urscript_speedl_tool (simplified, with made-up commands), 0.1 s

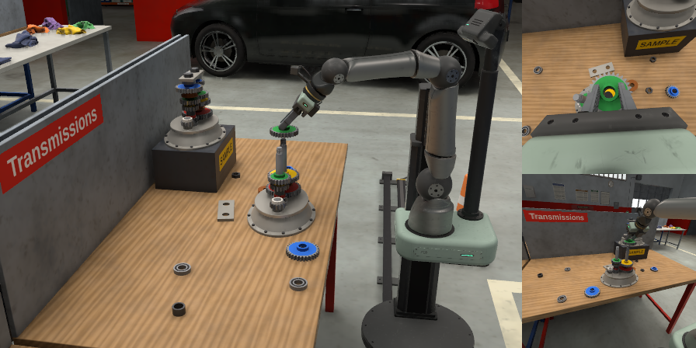R 61 570 1731, -65 75 13, 19 0 98, 33. Camera 863, -1 39 92, 100 2 0

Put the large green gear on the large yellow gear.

speedl(in_tool([-0.002, -0.011, 0.011, 0.00, 0.00, 0.00]), a=5)
rq_move(255)
